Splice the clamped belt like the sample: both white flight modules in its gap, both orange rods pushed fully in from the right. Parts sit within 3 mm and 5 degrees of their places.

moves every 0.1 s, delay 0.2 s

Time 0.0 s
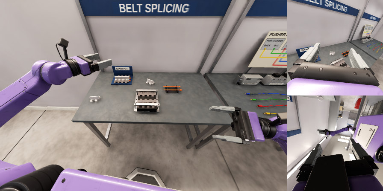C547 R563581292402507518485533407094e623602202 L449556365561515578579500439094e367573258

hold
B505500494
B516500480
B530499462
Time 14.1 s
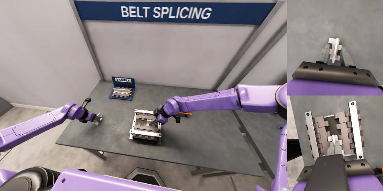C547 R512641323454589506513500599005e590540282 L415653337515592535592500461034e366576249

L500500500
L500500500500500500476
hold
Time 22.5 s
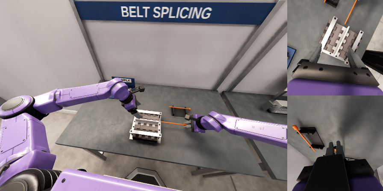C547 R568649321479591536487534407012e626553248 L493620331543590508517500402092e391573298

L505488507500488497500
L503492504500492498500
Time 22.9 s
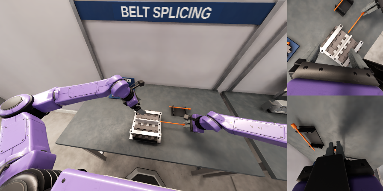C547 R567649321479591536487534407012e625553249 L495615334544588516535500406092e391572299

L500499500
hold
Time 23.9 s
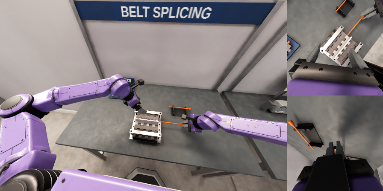C547 R563649322479591536487534407012e624552252 L496614334545588518537500407092e391571299

R462500505
R459499506
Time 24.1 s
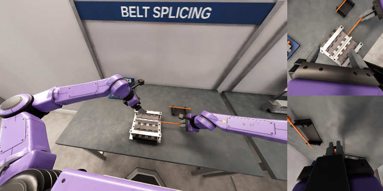C547 R559649322479591536487534407012e622552255 L496614334544588518537500407092e391571299

R458499506
R458500505
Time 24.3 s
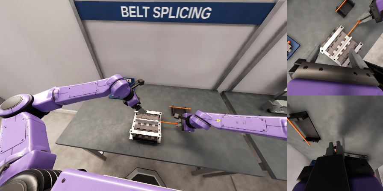C547 R553649323479591536487534407012e620551259 L496614334544588518537500407092e391571299

R458500505
R458500505
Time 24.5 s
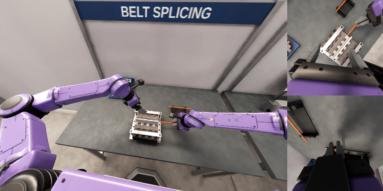C547 R547649324479591536488534407012e616550265 L496614334544588518537500407092e391571299

R459500505
R465500504
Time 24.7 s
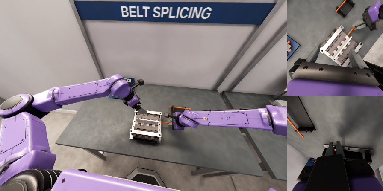C547 R540649325479591536487534407012e612550270 L496614334544588518537500407092e391571299

R471499504
R480499502
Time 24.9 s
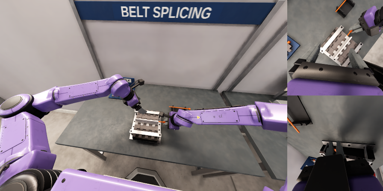C547 R534649326479591536487534407012e608550274 L496614334544588518537500407092e391571299

R487499502
hold
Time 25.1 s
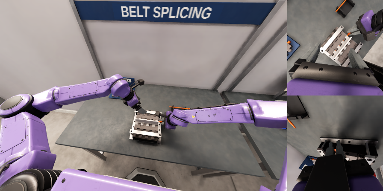C547 R529649326479591536487534407012e604551278 L496614334545588518537500407092e392571299

R497500500
hold
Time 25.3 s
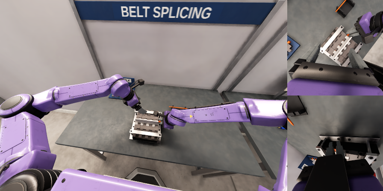C547 R527649326479591536488534407012e602551279 L496614334545588518537500407092e392571299

hold
R500500500500499500514
hold
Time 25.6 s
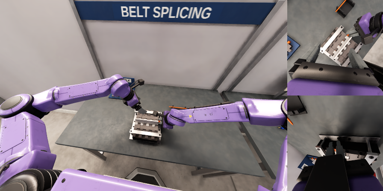C547 R527649326479591536487534407012e602551280 L496614334545588518537500407092e391571299

R500500500
hold
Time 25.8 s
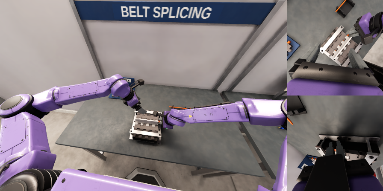C547 R527649326479591536488534407025e602551280 L496614334545588518537500407092e391571299

R501499499
R504495497
R509489495
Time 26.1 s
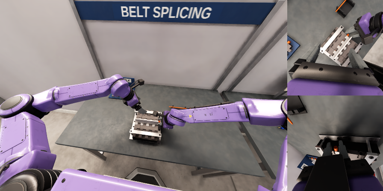C547 R527649326479591536488534407026e602551280 L496614334545588518537500407092e391571299

R521480494
R534475496499500501500
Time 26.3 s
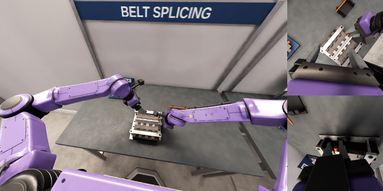C547 R528648326479591536488534407026e602550279 L496614334545588517537500407092e391571298

R548478505499500502500
R558485516498500503500
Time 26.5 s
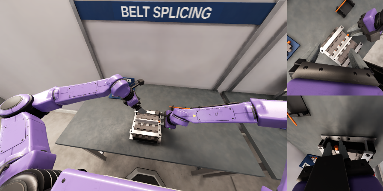C547 R531645325479591536488534407026e605549276 L496614334545588517537499407092e392571298

R565491525497499504500
R568494529497499504503
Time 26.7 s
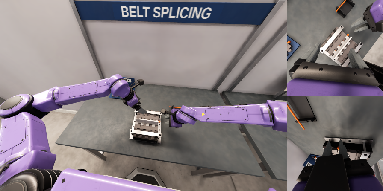C547 R539641326478591535488533406026e610547271 L496614334545588518537500407092e392571299

R569495530497499504500
R569495530497499504500
